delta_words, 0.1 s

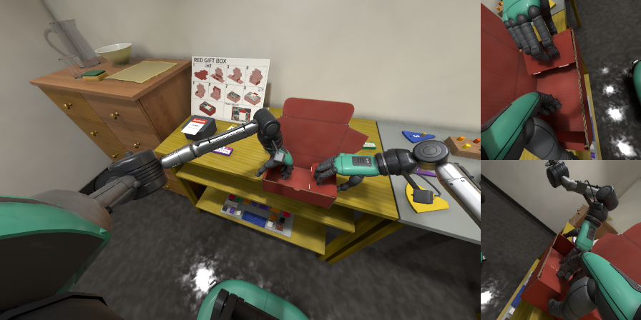R 242 443 279, -24 97 9, -90 -26 35, 43, tips 16 18 125, 22 74 126, 4 78 125, -13 73 122, -27 72 109. L 77 467 344, -36 93 -4, -92 -36 -13, 89, tips 15 5 124, 21 -98 125, 4 -99 125, -13 -99 121, -28 -98 105. Base. Camera 1222, -6 74 67, 100 8 0

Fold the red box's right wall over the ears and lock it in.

R right 2 down 7 away 4 tipnear 3 tipright 7 close 8t499506499i499496499m500497499r500497500l500500500 L left 5 down 10 near 1 tipnear 1 tipleft 2 open 2t500499500i499501501m502495501r500501500 B500500500
